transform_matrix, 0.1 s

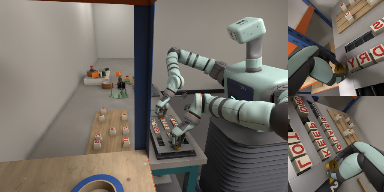R 518 -79 38, -1 0 -100, 93 37 -1, 10, tips 12 24 104, 13 56 105, 5 36 60. L 520 172 38, -1 0 -100, -94 -34 1, 10, tips 13 -24 104, 14 -56 105, 6 -36 60. Base. Camera 744 680 470, -15 -92 -37, -99 16 2
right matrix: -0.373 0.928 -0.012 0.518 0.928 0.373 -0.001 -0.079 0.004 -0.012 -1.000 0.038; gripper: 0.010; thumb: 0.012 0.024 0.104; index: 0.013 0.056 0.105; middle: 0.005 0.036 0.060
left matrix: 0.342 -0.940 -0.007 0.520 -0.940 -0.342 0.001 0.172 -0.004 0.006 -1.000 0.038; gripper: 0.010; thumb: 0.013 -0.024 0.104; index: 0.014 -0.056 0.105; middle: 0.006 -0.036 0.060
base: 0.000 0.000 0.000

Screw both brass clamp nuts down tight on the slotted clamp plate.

right matrix: 0.082 0.997 -0.003 0.519 0.997 -0.082 0.002 -0.079 0.002 -0.003 -1.000 0.038; gripper: 0.000; thumb: 0.017 0.054 0.090; index: 0.018 0.027 0.091; middle: 0.005 0.036 0.057
left matrix: -0.115 -0.993 -0.007 0.520 -0.993 0.115 0.000 0.172 0.001 0.007 -1.000 0.038; gripper: 0.000; thumb: 0.015 -0.044 0.097; index: 0.016 -0.034 0.097; middle: 0.006 -0.036 0.057
